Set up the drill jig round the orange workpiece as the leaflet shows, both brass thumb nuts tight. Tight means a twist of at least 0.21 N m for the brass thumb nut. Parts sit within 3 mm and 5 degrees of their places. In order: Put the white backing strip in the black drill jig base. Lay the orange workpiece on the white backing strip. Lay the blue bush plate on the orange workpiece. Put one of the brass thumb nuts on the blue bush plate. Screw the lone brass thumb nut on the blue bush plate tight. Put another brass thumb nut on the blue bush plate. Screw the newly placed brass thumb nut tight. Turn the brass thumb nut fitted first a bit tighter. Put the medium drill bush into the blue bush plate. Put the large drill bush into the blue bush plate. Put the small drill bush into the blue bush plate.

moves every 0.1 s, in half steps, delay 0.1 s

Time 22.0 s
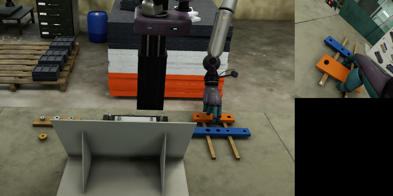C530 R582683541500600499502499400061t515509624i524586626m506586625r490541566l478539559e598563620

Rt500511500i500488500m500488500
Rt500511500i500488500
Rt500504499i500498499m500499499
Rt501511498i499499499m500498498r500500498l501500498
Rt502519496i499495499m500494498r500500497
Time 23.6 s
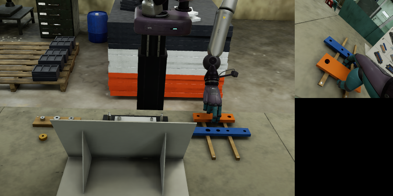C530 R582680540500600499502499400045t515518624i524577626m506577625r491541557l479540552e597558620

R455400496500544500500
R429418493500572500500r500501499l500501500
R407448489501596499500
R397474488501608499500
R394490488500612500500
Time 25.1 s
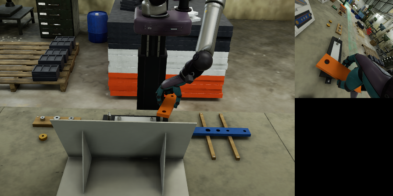C530 R527663532499600500410499544045t515517624i524577626m506577625r490543556l478542551e571554584

R393498486501612499500
R391500488500612500500
R391502488500610500500
R404514489500596500500
R427536493499574499500
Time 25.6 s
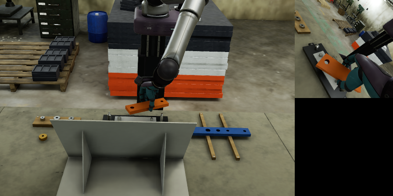C530 R505664529499600501470499595045t515517624i524577626m506577625r490543556l478542551e545562567

R455552496499548499500
R477556500
R491544503
hold
hold
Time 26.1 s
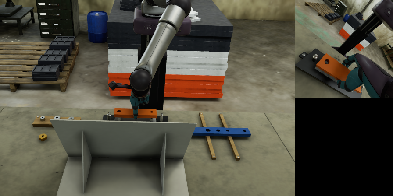C530 R497674529500600501497499600045t515517624i524577626m506577625r490543556l478542551e535571563

R499500501
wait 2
R500502503
R501508504
R501510504
R500510503
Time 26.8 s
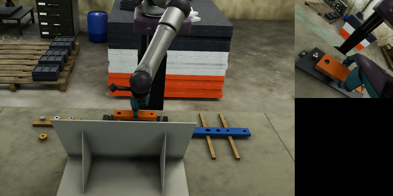C530 R497675529500600500497500600045t515517624i524577626m506577625r490543556l478542551e535571563

R497506503
R496504501
R497502500
R500502500
R503502503
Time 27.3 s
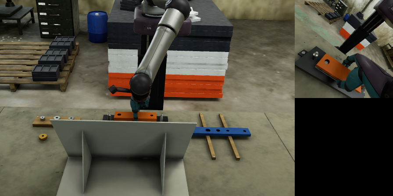C530 R497677529500600501497499600045t515518624i523577626m506577625r490543556l478542551e535573563

R501504504500500500500
R498504504
R496502504
R497500503
R499500501
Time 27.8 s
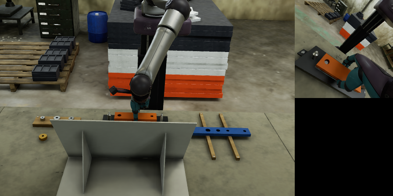C530 R497678529500600501497499600045t515517624i524577626m506577625r490543556l478542551e535573563

hold
hold
Rt500521495i500490498
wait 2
R499502501
R499508501t500516497i499492499m500492498
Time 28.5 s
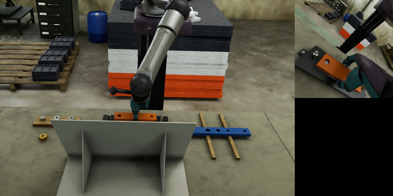C530 R497678529500600501497499600045t515518624i524577625m506577625r490543556l478542551e535573563

R499508501t500505500i500497500m500497500
Rt500499500i500501500m500501500
Rt500497500i500503500m500503500
Rt500495500i500505500m500505500
Rt500492500i500508500m500508500r500499502l501498502
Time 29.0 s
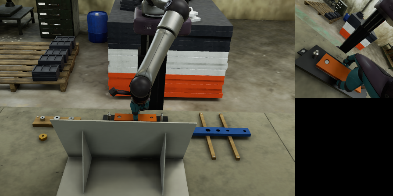C530 R497679529500600501497499600051t515514624i524580626m506580625r490543556l478542551e534574562

Rt500494500i500504500m500505500r500498506l500499503
Rt500497500m500502500r500500505l501498505
Rr500499503l500499503
Rr500500502l501498503
Rr500500502l501499503
Rr500500502
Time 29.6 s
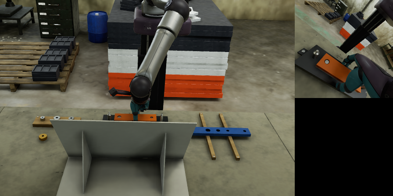C530 R497679529500600501497499600061t515509624i524585626m506585626r490541563l479539557e534574562

Rr500500502l500500502
Rr500500502
Rr500500502l500500501
R499486501r500499501
R499462501r500499501
R508434500500490500500
R528410498500470500500
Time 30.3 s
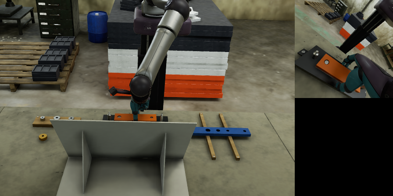C530 R497676529500600501497499600061t515509624i524585626m506585626r490540566l479539559e536571563

R555416494500442500500t500499500i500501500m500501500
R582440491500416500500
R599470488500396500500
R608488485500386500500
R609496484500384500500e621482575
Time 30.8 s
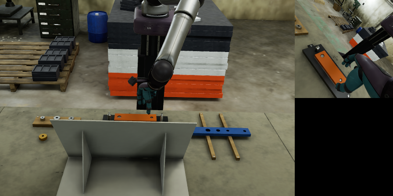C530 R511663527500600500449500586062t515508624i524585626m506586626r490540566l479539559e556559572

R611498485501382501500
R611498485499382501500
R611498485499382501500
R609498484499384501500
R609498484500384500500
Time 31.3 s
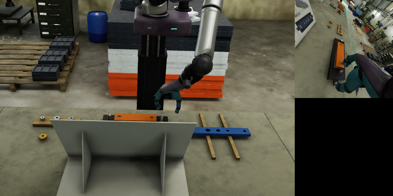C530 R534663523500600500402500518062t515508624i524585626m506586626r490540566l479539559e577554589

R611500485500382500500
R611498485499382499500
R609498487499382499500
R608498485499384499500
R608500485499384499500
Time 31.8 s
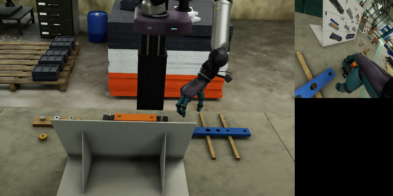C530 R557663519500600500421500438062t515508624i524585626m506586626r490540566l479539559e585548601

R609500484499384499500
R604514487499390499500
R591536488499402499500
R568554490499426499500
R538560494499456499500
